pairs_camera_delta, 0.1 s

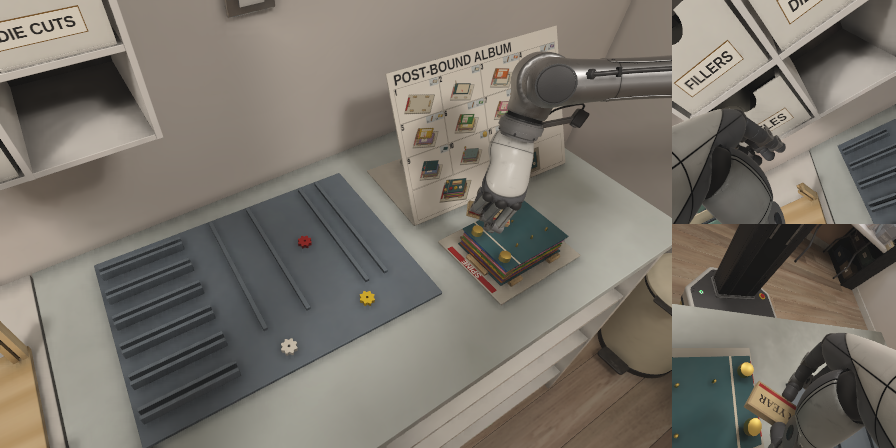R 263 -19 796, -13 48 87, -24 83 -50, 12, tips 17 31 122, 18 72 123, 7 47 74, -11 44 65. L -337 11 406, 0 68 74, 65 56 -51, 104, tips 9 10 133, 25 -112 135, 7 -113 135, -11 -113 131. Base. Camera 1473, 0 -67 -74

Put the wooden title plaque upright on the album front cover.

R: position x=+19 y=-2 z=+14 rotation rx=-2.8 ry=-5.9 rz=-12.2 grip=-12 thumb thumb_x=-1 thumb_y=+3 thumb_z=-1 index index_x=+0 index_y=-2 index_z=-1 middle middle_x=+0 middle_y=+0 middle_z=+0 ring ring_x=+0 ring_y=+0 ring_z=+0 | L: position x=+0 y=+0 z=+0 rotation rx=+0.1 ry=+0.0 rz=+0.0
